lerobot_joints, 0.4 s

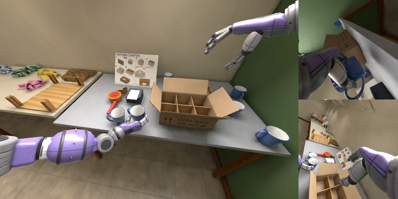R joints 113 61 -58 100 105 -64 -10, 536 -182 1224, 22 26 -94, 61 72 34, 73, tips 18 11 125, 22 94 127, 4 103 125, -12 103 122. L joints 68 55 -91 104 -86 -33 58, 532 127 876, 100 -2 -9, 1 100 -1, 72, tips 16 -5 124, 21 -92 126, 4 -93 125, -12 -94 122. Torso joints 448. Base. Head 7 41. Camera 163 11 1340, 75 10 -66, 13 -99 0
{"right_j1.pos": 112.9, "right_j2.pos": 61.1, "right_j3.pos": -58.4, "right_j4.pos": 99.7, "right_j5.pos": 104.6, "right_j6.pos": -63.8, "right_j7.pos": -9.6, "right_grip.pos": 76, "right_thumb_x.pos": 18.4, "right_thumb_y.pos": 10.8, "right_thumb_z.pos": 125.2, "right_index_x.pos": 21.5, "right_index_y.pos": 94.4, "right_index_z.pos": 126.5, "right_middle_x.pos": 4.2, "right_middle_y.pos": 102.7, "right_middle_z.pos": 125.1, "right_ring_x.pos": -12.3, "right_ring_y.pos": 103.0, "right_ring_z.pos": 121.8, "left_j1.pos": 67.8, "left_j2.pos": 55.1, "left_j3.pos": -91.2, "left_j4.pos": 103.8, "left_j5.pos": -86.1, "left_j6.pos": -32.8, "left_j7.pos": 57.5, "left_grip.pos": 75, "left_thumb_x.pos": 15.8, "left_thumb_y.pos": -4.9, "left_thumb_z.pos": 124.3, "left_index_x.pos": 20.8, "left_index_y.pos": -91.5, "left_index_z.pos": 125.5, "left_middle_x.pos": 4.1, "left_middle_y.pos": -92.9, "left_middle_z.pos": 125.3, "left_ring_x.pos": -12.3, "left_ring_y.pos": -93.9, "left_ring_z.pos": 121.8, "t1.pos": 447.6, "forward.pos": 0.0, "left.pos": 0.0, "turn_left.pos": 0.0, "pan.pos": 7.5, "tilt.pos": 41.2}

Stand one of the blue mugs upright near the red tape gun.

{"right_j1.pos": 112.8, "right_j2.pos": 61.2, "right_j3.pos": -58.5, "right_j4.pos": 99.7, "right_j5.pos": 104.6, "right_j6.pos": -63.8, "right_j7.pos": -9.6, "right_grip.pos": 76, "right_thumb_x.pos": 18.4, "right_thumb_y.pos": 10.9, "right_thumb_z.pos": 125.2, "right_index_x.pos": 21.6, "right_index_y.pos": 94.3, "right_index_z.pos": 126.6, "right_middle_x.pos": 4.3, "right_middle_y.pos": 102.1, "right_middle_z.pos": 124.8, "right_ring_x.pos": -12.2, "right_ring_y.pos": 102.8, "right_ring_z.pos": 121.7, "left_j1.pos": 65.4, "left_j2.pos": 50.7, "left_j3.pos": -93.1, "left_j4.pos": 95.3, "left_j5.pos": -93.7, "left_j6.pos": -36.1, "left_j7.pos": 64.5, "left_grip.pos": 60, "left_thumb_x.pos": 14.8, "left_thumb_y.pos": -37.0, "left_thumb_z.pos": 120.3, "left_index_x.pos": 20.9, "left_index_y.pos": -72.8, "left_index_z.pos": 125.5, "left_middle_x.pos": 4.4, "left_middle_y.pos": -81.2, "left_middle_z.pos": 124.4, "left_ring_x.pos": -12.3, "left_ring_y.pos": -88.1, "left_ring_z.pos": 121.8, "t1.pos": 447.9, "forward.pos": -0.1, "left.pos": 0.1, "turn_left.pos": 0.0, "pan.pos": 7.5, "tilt.pos": 41.2}
